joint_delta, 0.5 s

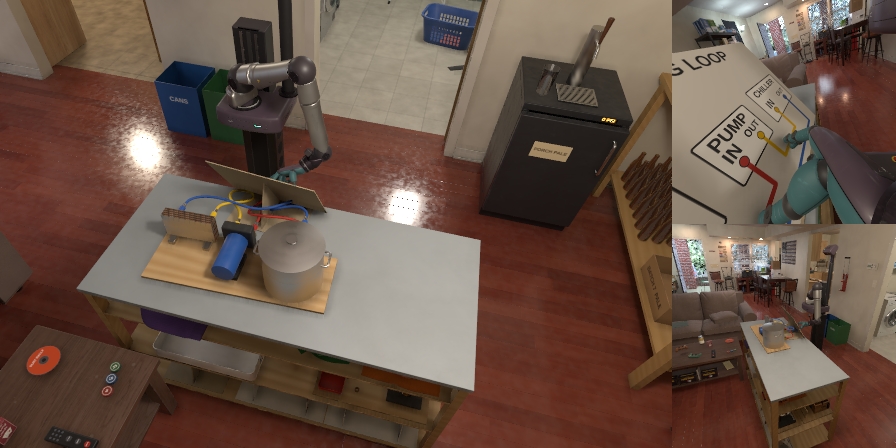R joints -67 64 5 102 121 -73 56, 357 244 69, 81 -9 -58, -10 -99 1, 96, tips 15 -9 123, 24 106 124, 7 105 126, -10 40 66, -21 39 59. Torso joints 750. Base. Camera 1560 707 1325, -65 -12 -75, -23 97 4

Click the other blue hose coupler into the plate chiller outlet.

R468485513518529487517500t499498500i500500500m499501499r500500500l500500500 B500500500
